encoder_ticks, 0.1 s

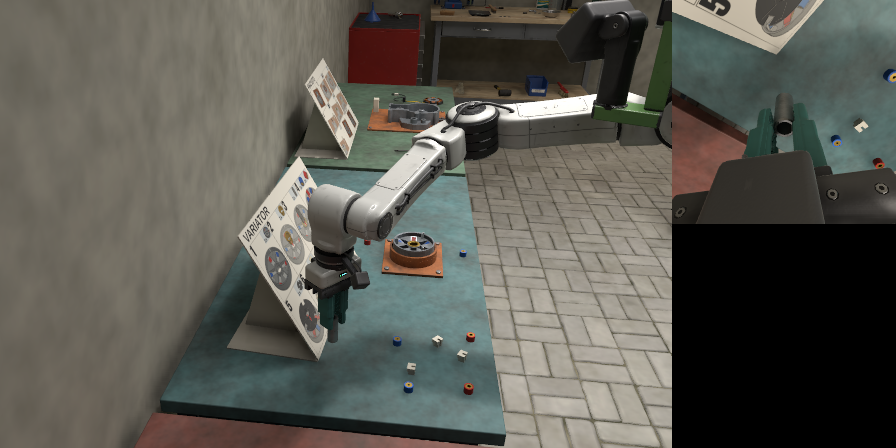R joints -11 82 -100 72 84 -78 105, 815 420 126, 1 0 -100, -34 -94 0, 19. Torso joints 540. Base. Camera 362 1235 799, 43 -78 -46, -87 -49 1
1918,2976,912,2869,3007,1160,3240,19,540,0,0,2048

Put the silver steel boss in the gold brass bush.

2042,2998,899,3012,3007,1154,3258,0,538,0,0,2048
